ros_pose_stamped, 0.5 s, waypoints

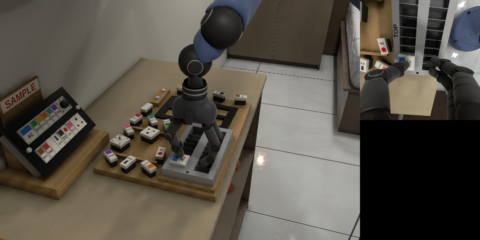R 699 108 98, 0 0 -100, -99 12 0, 50, tips 0 -38 178, 15 34 178, -15 34 178. Base. Camera 587 876 697, 16 -83 -54, -98 -18 -1
pose: {position: {x: 0.6988, y: 0.1076, z: 0.0978}, orientation: {x: -0.662, y: 0.750, z: -0.001, w: 0.002}}
gripper: {position: 0.0503}
thumb: {thumb_x: 0.0000, thumb_y: -0.0384, thumb_z: 0.1778}
index: {index_x: 0.0152, index_y: 0.0344, index_z: 0.1781}
middle: {middle_x: -0.0152, middle_y: 0.0343, middle_z: 0.1781}
base: {forward: 0.0000, left: 0.0000, turn_left: 0.000}

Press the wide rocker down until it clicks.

pose: {position: {x: 0.7007, y: 0.1069, z: 0.0706}, orientation: {x: -0.661, y: 0.750, z: 0.001, w: -0.001}}
gripper: {position: 0.0491}
thumb: {thumb_x: 0.0000, thumb_y: -0.0370, thumb_z: 0.1765}
index: {index_x: 0.0152, index_y: 0.0348, index_z: 0.1784}
middle: {middle_x: -0.0152, middle_y: 0.0348, middle_z: 0.1784}
base: {forward: -0.0001, left: 0.0002, turn_left: 0.000}
